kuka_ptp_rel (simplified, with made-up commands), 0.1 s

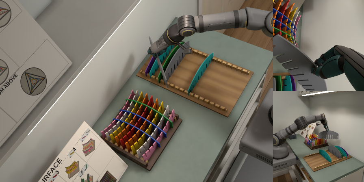R joints 50 56 86 87 -65 46 -15, 609 63 261, 28 -19 -94, 67 75 5, 0, tips 13 33 104, 18 44 106, 3 46 105. Torso joints 580. Base. Camera 9 821 1453, 40 -39 -83, -82 -55 -14

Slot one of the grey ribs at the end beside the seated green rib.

PTP_REL {A1 -0.69, A2 1.46, A3 1.16, A4 -0.30, A5 1.42, A6 1.08, A7 -3.70}
GRIP(0.3)
